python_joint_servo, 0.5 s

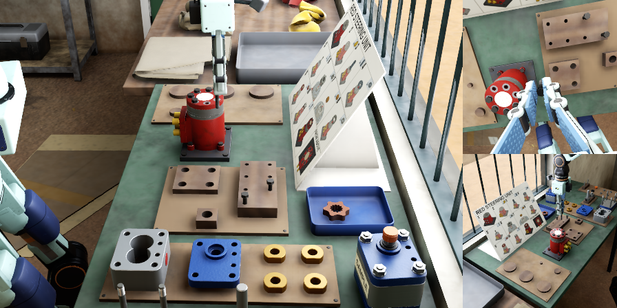R joints 0 24 -7 104 4 52 1, 503 -45 1023, 1 0 -100, -16 -99 0, 12. Torso joints 401. Base. Camera 314 -1095 1527, 16 83 -53, 98 -21 -2
arm.servo_j([0.003, 0.418, -0.115, 1.817, 0.062, 0.905, 0.011])
arm.gripper.move(0.012)
torso.move(0.401)
base.move(0.000, 0.000, 0.000)

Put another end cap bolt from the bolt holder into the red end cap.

arm.servo_j([-0.073, 0.366, -0.037, 1.844, 0.020, 0.930, -0.076])
arm.gripper.move(0.007)
